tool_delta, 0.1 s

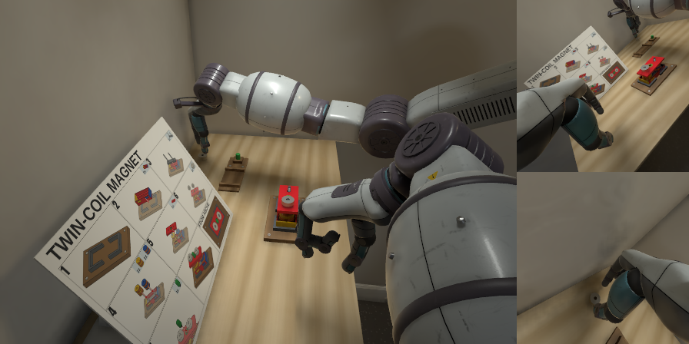R -178 512 974, 1 100 -1, -39 1 92, 26, tips 21 25 153, 22 90 155, 9 54 93. L 115 417 403, -1 100 0, 90 1 -43, 29, tips 22 -24 154, 22 -92 155, 9 -54 92. Base. Camera 570, 0 54 84, 100 0 0

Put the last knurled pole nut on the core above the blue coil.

R500500505499501500499t500500500i499500500m500500500 L500500499500500500501t500500500i500500500m500499500 B500500500
